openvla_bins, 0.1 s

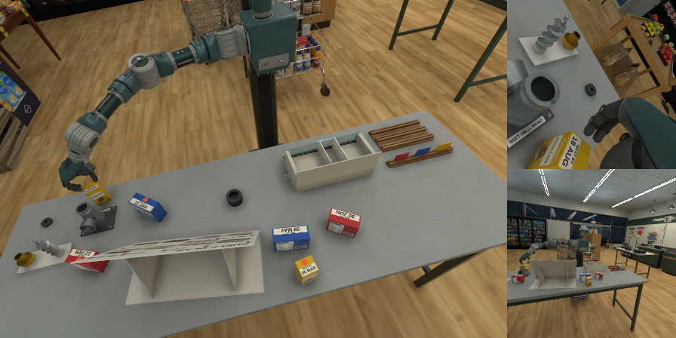R -616 52 900, 0 48 88, -85 46 -25, 43, tips 15 18 124, 24 76 125, 6 76 126, -10 40 66, -21 39 60. Base. Camera 1603, -11 -62 -78

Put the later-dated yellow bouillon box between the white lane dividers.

129 129 130 128 127 127 184 128 127 128 128 129 128 128 129 128 128 128 128 128 128 128 128 128 128
